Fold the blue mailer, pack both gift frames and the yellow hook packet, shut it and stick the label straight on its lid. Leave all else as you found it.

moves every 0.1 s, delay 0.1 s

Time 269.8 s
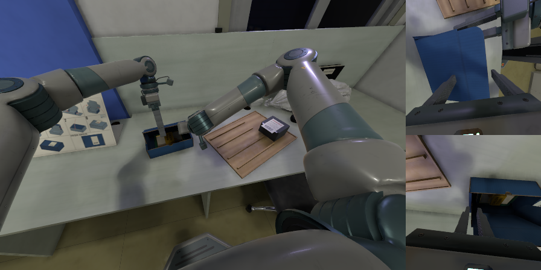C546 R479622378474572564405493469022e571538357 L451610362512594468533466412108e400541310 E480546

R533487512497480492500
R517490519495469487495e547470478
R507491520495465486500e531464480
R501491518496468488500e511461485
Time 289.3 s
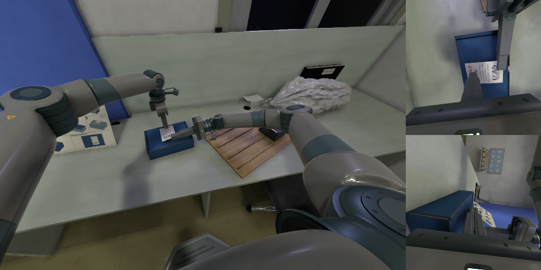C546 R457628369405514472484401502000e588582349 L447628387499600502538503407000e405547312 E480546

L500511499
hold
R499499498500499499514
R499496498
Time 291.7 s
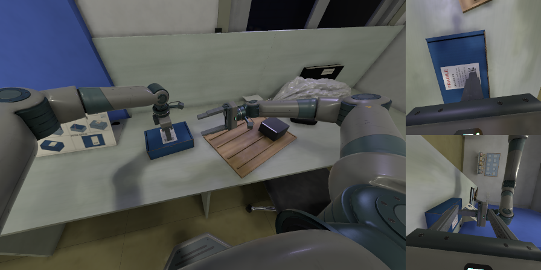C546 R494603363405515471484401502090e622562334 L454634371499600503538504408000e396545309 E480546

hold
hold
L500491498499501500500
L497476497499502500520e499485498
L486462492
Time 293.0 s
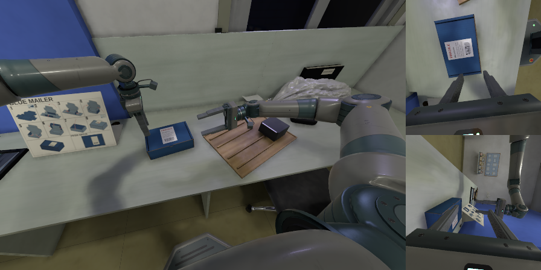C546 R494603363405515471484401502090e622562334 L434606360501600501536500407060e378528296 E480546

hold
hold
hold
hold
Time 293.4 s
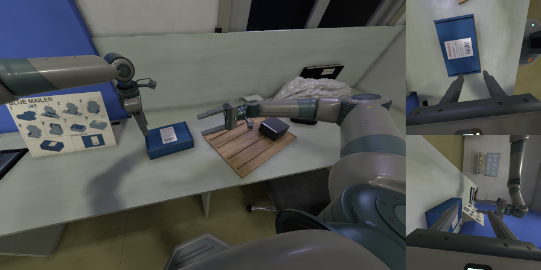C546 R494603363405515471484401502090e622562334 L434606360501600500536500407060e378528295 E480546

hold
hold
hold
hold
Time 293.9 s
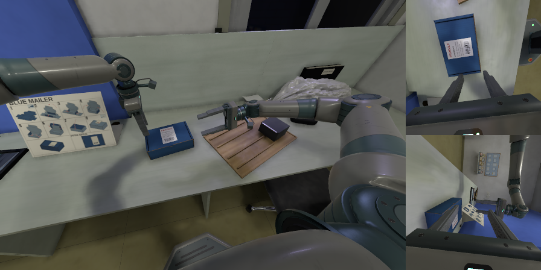C546 R494603363405515471484401502090e622562334 L434606360501600500536500407060e378528295 E480546

done
